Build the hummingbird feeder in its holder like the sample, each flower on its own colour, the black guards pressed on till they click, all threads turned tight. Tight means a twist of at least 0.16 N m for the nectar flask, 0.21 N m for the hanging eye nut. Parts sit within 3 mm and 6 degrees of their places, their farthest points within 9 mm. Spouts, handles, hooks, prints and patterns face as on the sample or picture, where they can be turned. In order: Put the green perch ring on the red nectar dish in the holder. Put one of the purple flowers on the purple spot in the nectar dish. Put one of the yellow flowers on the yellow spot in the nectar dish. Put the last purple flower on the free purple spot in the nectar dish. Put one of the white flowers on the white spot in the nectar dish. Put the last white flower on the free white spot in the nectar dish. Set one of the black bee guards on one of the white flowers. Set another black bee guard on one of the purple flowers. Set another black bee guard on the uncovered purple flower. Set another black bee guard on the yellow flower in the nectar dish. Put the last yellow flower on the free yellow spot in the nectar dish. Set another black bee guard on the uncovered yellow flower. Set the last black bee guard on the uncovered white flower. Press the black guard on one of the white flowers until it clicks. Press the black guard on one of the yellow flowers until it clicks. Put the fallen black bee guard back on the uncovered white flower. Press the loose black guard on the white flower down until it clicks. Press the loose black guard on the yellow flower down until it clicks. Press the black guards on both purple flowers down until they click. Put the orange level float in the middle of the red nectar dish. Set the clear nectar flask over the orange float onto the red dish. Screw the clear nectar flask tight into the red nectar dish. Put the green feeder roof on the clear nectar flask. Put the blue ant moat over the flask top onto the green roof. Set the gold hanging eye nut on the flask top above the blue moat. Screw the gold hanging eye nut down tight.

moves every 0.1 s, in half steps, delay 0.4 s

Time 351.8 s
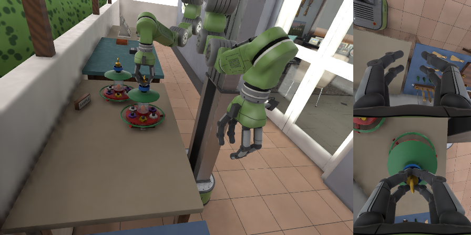C532 R473593467500600500599500488000t519495646i518506646m482506646r482495645e508549533 L548580348500600500538500408036t518526647i518474647m482474647r482526647e543538423

R502498502500614502500e502498500
R502498502500614502500e502496500
R502498502500616500500e500498500
R502498502498616500500e500498498
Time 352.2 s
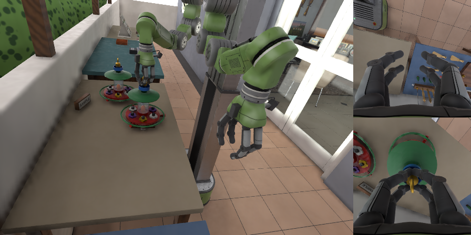C532 R473593467500600500559500420000t519495646i518506646m482506646r482495645e507553532 L548580348500600500538500408036t518526647i518474647m482474647r482526647e543538423

R502498502498612500500e500498498
R502498502500594500500
R502498502500576500500
R502498502500564500500
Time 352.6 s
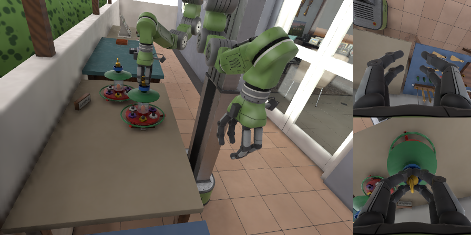C532 R473593467500600500482500402000t519495646i518506646m482506646r482495645e507553532 L548580348500600500538500408036t518526647i518474647m482474647r482526647e543538423

R502498502500562500500
R502498502500562500500
R504498504500558500500e500504496
R504498504500538500500
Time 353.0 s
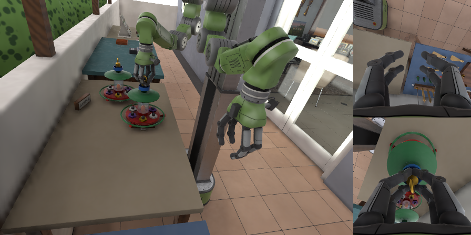C532 R473593467500600500428500431000t519495647i518506646m482506646r482495645e507554532 L548580348500600500538500408036t518526647i518474647m482474647r482526647e543537423

hold
hold
hold
Rt499509495i500488493m500484492r500512494
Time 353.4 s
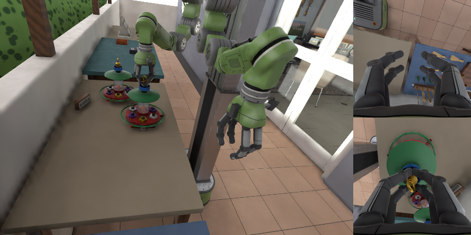C532 R473593467500600501405500467000t520497646i518503645m482506646r482496645e507556531 L548580348500600500538500408036t518526647i518474647m482474647r482526647e543537423

Rt499497499i500501498m500498497r500499498
Rt499483501i500516501m500513500r500485501
Rt499478501i500522502m500518500r500479502
Rt498479501i500522503r500478503
Rt498485500i500511501m500510501r500481502
Rt499494500r500491501
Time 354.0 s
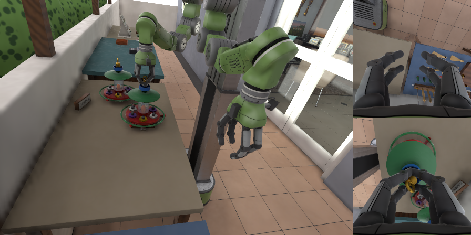C532 R473593467500600501405500468000t520497645i518503644m482507646r482495645e507556531 L548580348500600500538500408036t518526647i518474647m482474647r482526647e543537423

Rt500501500r500499500
Rt501504500r500504500
hold
R502498502500478502500t500502500
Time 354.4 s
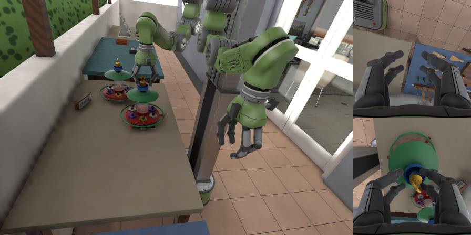C532 R473593467500600501405501468036t518472646i518525647m482523646r482474647e507556531 L548580348500600500538500408036t518526647i518474647m482474647r482526647e543537423

R502498502500442502500
R502498502500412500500
R502498502500402500500
R502500502500400500500
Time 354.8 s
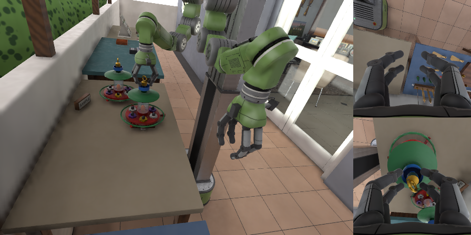C532 R473593467500600501405501468036t519474646i518525646m482525647r482474647e507556531 L548580348500600500538500408036t518526647i518474647m482474647r482526647e543537423

R502500502500400500500
R502498502500400500500
R502498504500400500500
R502498502500400500500
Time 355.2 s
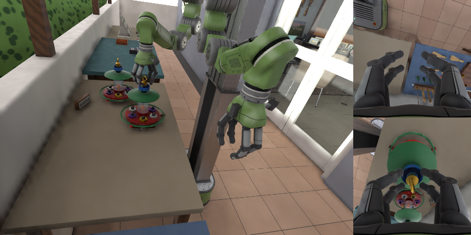C532 R473593467500600501434500425035t518475646i518525646m482525647r482475647e507554532 L548580348500600500538500408036t518526647i518474647m482474647r482526647e543537423

R502500502500400500500
R496500500500420500500
R488500497500458500500
R483500492
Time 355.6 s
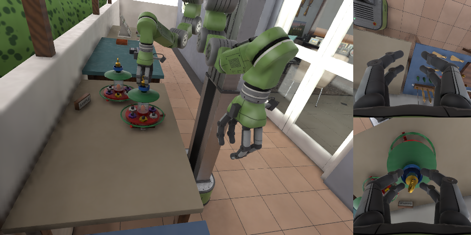C532 R473593467500600500508500400035t518475646i518525646m482525647r482475647e508550533 L548580348500600500538500408036t518526647i518474647m482474647r482526647e543537423

R483498492
R488498495
hold
hold
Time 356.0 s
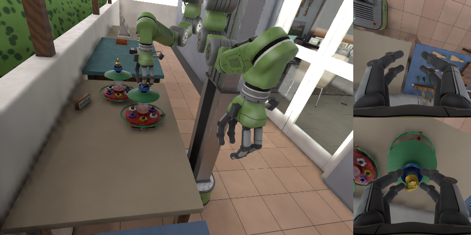C532 R472593467500600500550500414035t518475646i518525646m482525647r482475647e508548533 L548580348500600500538500408036t518526647i518474647m482474647r482526647e543537423

hold
hold
R502500502500494500500t500502500i500498500m500497500r500503500
R502500500500490500500t500508500i500492500m500492500r500509500
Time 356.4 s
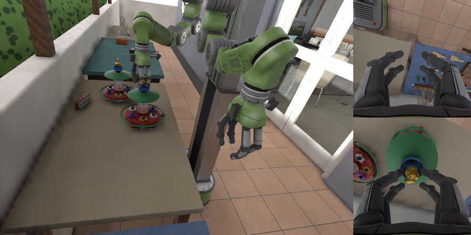C532 R469593465500600500550500414035t518475646i518525646m482525647r482475647e506548531 L548580348500600500538500408036t518526647i518474647m482474647r482526647e543537423

R502500500500492500500t500504500i500497500m500498500r500503500
R502498502t500511496i500483494m500483494r500517494
Rt500525488i500465482m500464481r500535481
Rt500537477i500451465m500451464r500548464
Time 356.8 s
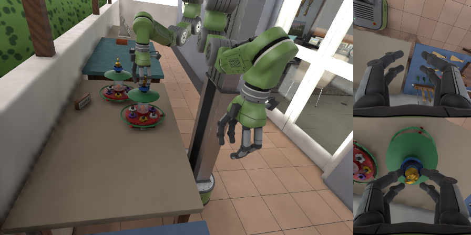C532 R469593465500600500552500414034t518475646i518525646m482524647r482475647e506548531 L548580348500600500538500408036t518526647i518474647m482474647r482526647e543537423

Rt500538475i500449461m500462468r500538468
R502496502498502500500t500539474i500449460m500463469r500538469
R502496504498514500500t500539475m500463470r500538470
R499496506500528500500
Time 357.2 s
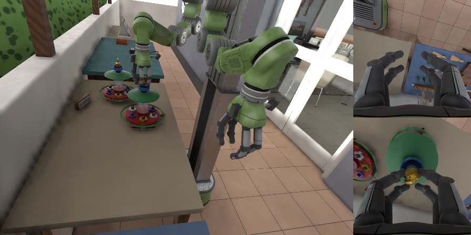C532 R469593465500600500555500416020t518482645i518518645m482506641r482493641e506548531 L548580348500600500538500408036t518526647i518474647m482474647r482526647e543537423

R499496508500536500500
R499496508500536500500
R499496508500536500500
R499496506500536500500
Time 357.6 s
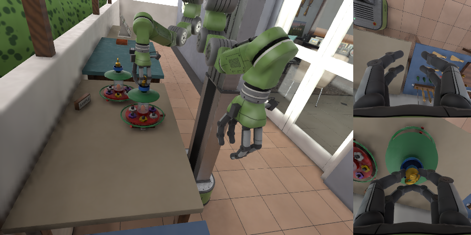C532 R469593465500600499552500414018t518483645i518517645m482504640r482495640e506548531 L548580348500600500538500408036t518526647i518474647m482474647r482526647e543537423

R499496506500536500500
R501496508500538500500
R501496508500538500500
R501496508500538500500
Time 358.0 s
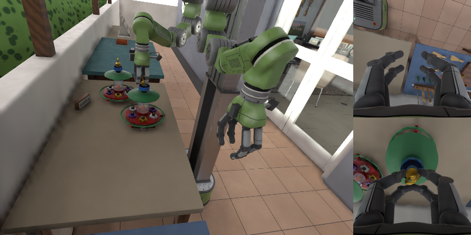C532 R469593466500600500529500404018t517483645i518518645m482505640r482496641e506550532 L548580348500600500538500408036t518526647i518474647m482474647r482526647e543537423

R501496508500536500500
R501496508500534500500
R501496506500524500500
hold
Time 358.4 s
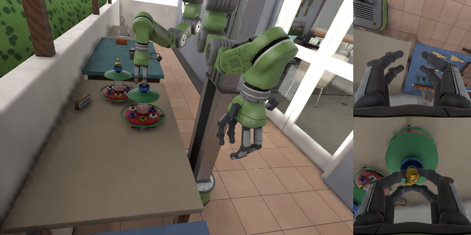C532 R469593467499600500501500400018t517483645i518518645m482505640r482496641e506551532 L548580348500600500538500408036t518526647i518474647m482474647r482526647e543537423

hold
Rt503538476i499448460m500462469
Ri499448460
Ri499448460
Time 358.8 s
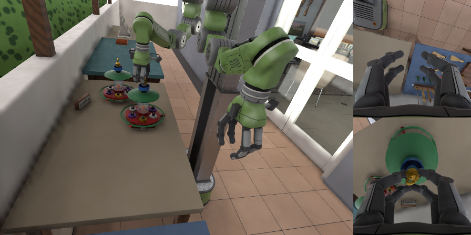C532 R469593468499600500483500402018t516483645i518518645m482505640r482496641e506552532 L548580348500600500538500408036t518526647i518474647m482474647r482526647e543537423

R502494502i499448460
Rt501538476i499448460
Ri499448460
Ri499448460
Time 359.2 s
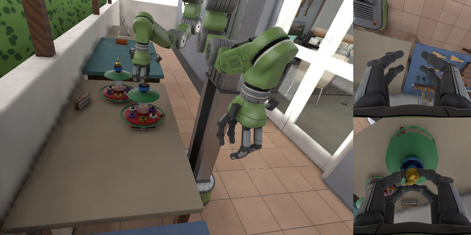C532 R469593468499600500482500402019t518483645i518518645m482505641r482496641e506552532 L548580348500600500538500408036t518526647i518474647m482474647r482526647e543537423

Ri499448460
R502496504500508498500i499448460
R502496504500516498500i499448460
R501494506500522500500i498448460
R503494506500524500500i498448460
R503496506500520500500i498448459
R502496504i498448459
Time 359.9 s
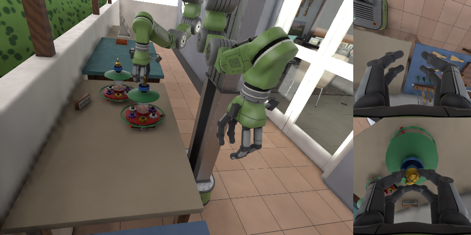C532 R469593468500600500480500402019t518483645i518518645m482504641r482496641e506552532 L548580348500600500538500408036t518526647i518474647m482474647r482526647e543537423

R502496502498506500500i498448459
Ri498448459
Ri498448459e500478500
Ri498448459
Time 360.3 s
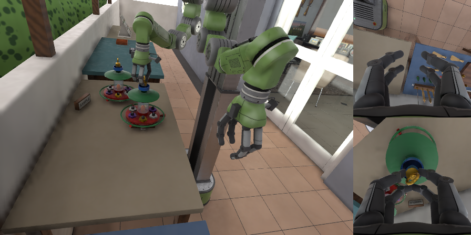C532 R469593469499600500468500405019t518483645i518518645m482504641r482496641e506553532 L548580348500600500538500408036t518526647i518474647m482474647r482526647e543537423

Ri498448459
R502496504500504500500i498448459
Rt501521490i499469484m500478487r500522487e498488498
Rt500499500i500499500m500499500r500501500
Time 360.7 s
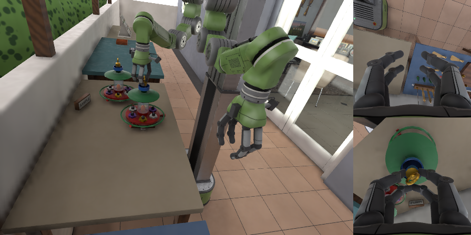C532 R469593469499600500467500406019t518483645i518518645m482504641r482496641e506553533 L548580348500600500538500408036t518526647i518474647m482474647r482526647e543537423

R502498502i500501500m500501500r500499500
Rt500499500i500501500
Rt500499499i500501499m500501499r500499499
Rt500499500i500501500m500501500r500499500
R502492502t501491501i500509501m500515503r500485503
